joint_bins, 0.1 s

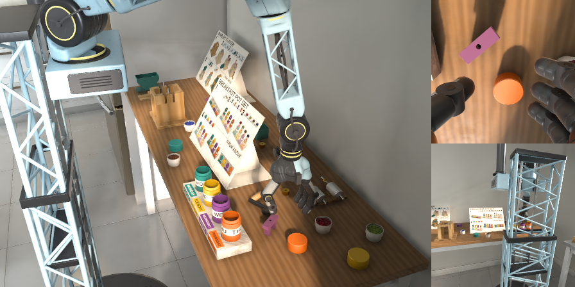R joints 31 65 5 104 -18 12 -13, 595 -274 121, 1 1 -100, 100 3 1, 67, tips 0 -46 176, 30 44 178, 0 44 178, -30 44 178. Torso joints 875. Base. Camera 157 -1294 969, 18 85 -50, 97 -23 -3

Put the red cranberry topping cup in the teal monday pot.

126 134 130 115 129 137 128 110 128 128 128 128 128 128 128 128 128 128 128 128 128 128 128 128
